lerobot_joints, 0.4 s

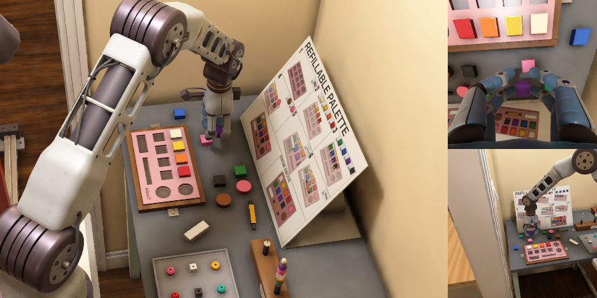R joints -47 49 88 1 43 -42, 705 464 61, -2 1 -100, 4 100 1, 22, tips 18 -19 146, 18 19 146, -18 21 147, -18 -21 147. Torso joints 416. Base. Camera 373 -773 1401, 19 65 -74, 98 -21 6
{"j1.pos": -47.1, "j2.pos": 49.2, "j3.pos": 88.2, "j4.pos": 1.4, "j5.pos": 42.9, "j6.pos": -41.8, "grip.pos": 17, "thumb_x.pos": 18.4, "thumb_y.pos": -19.3, "thumb_z.pos": 146.4, "index_x.pos": 18.4, "index_y.pos": 18.6, "index_z.pos": 146.4, "middle_x.pos": -18.4, "middle_y.pos": 21.0, "middle_z.pos": 147.3, "ring_x.pos": -18.4, "ring_y.pos": -20.9, "ring_z.pos": 147.3, "t1.pos": 415.8, "forward.pos": 0.0, "left.pos": 0.0, "turn_left.pos": 0.0}

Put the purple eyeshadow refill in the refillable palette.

{"j1.pos": -50.5, "j2.pos": 41.7, "j3.pos": 102.5, "j4.pos": 5.4, "j5.pos": 38.2, "j6.pos": -42.5, "grip.pos": 18, "thumb_x.pos": 18.4, "thumb_y.pos": -19.4, "thumb_z.pos": 146.7, "index_x.pos": 18.4, "index_y.pos": 19.4, "index_z.pos": 146.7, "middle_x.pos": -18.4, "middle_y.pos": 17.0, "middle_z.pos": 146.4, "ring_x.pos": -18.4, "ring_y.pos": -16.8, "ring_z.pos": 146.6, "t1.pos": 415.8, "forward.pos": 0.0, "left.pos": -0.1, "turn_left.pos": 0.0}
